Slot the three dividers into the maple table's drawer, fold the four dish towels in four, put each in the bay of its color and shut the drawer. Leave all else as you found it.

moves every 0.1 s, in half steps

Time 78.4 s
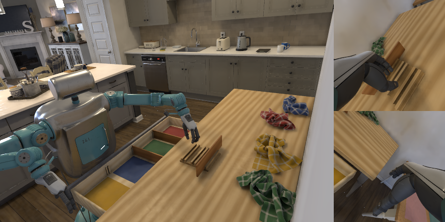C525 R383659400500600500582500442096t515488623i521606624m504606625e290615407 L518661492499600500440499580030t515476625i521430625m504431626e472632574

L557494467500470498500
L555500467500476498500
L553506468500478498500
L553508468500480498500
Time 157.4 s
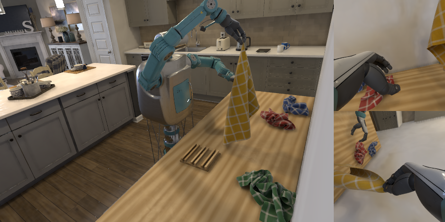C525 R586543511539576448576506565000t514543624i522548625m505548625e492541503 L614635580504571430415540535050t515486624i521421625m504421625e590612696

R512500500500518500500e507490517 L482488461481482510500
R513500502500518500500 L484488460480482510500
R511498502500518500500 L484486460480482510500e508554448
R509500504500518500500 L480488461481482510500
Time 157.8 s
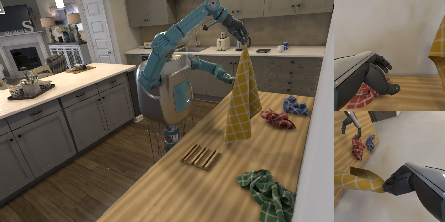C525 R588543511532576444583506555000t514543624i522548625m505548625e494539507 L610632572509561421409537518050t515486624i521421625m504421625e591624686

R511500502500518498500 L480488461481482510500
R513500502500516498500 L482488461481482510500
R511500502500516500500 L482488459481482510500
R511500502500518500500 L482488459480482510500
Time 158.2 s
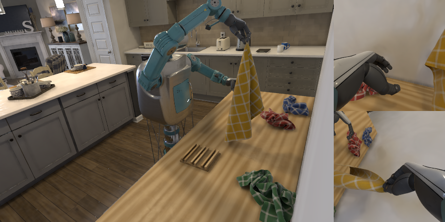C525 R590543511526576441589505545000t514543624i522548625m505548625e497537511 L607629564515552416405532503050t515486624i521421625m504421625e590637671

R513500502500518500500 L482488459480482510500
R513498502500518500500 L482488459481482510500e481540422
R511500502500518500500 L482488459481482510500e481534420
R511500502500516498500 L482488459481482510500e475530421
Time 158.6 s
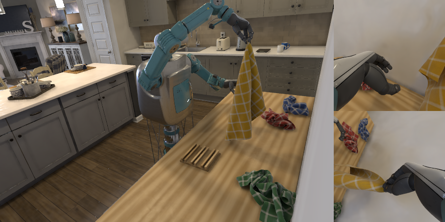C525 R592543511516577438595505531000t514543624i522548625m505548625e501536516 L603625554524540411404523484050t515486624i521421625m504421625e586646655

R512500500500516500500 L482488459481482510500e471528422
R512500500500518500500 L482486459481482510500e467522423
R513502502498518500500 L482488459480480510500e465518423
R511500502498516500500 L482488461480480510500
